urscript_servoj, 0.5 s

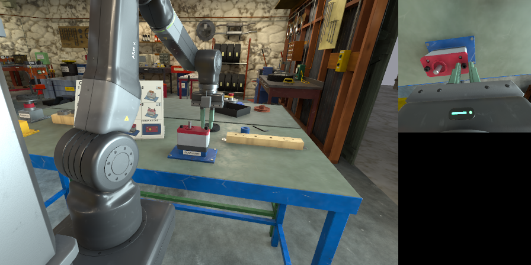R joints 16 24 98 0 59 167, 435 -173 129, 0 0 -100, -5 -100 0, 18. Torso joints 449. Base. Camera -264 -262 367, 92 15 -36, 17 -98 2
servoj([0.2744, 0.4112, 1.7082, 0.0003, 1.0243, 2.9204])
rq_move(213)
set_torso([0.449])
set_base([0.000, 0.000, 0.0000])

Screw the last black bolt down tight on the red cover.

servoj([0.2761, 0.4120, 1.7086, 0.0019, 1.0232, 1.8851])
set_base([0.000, 0.000, 0.0002])
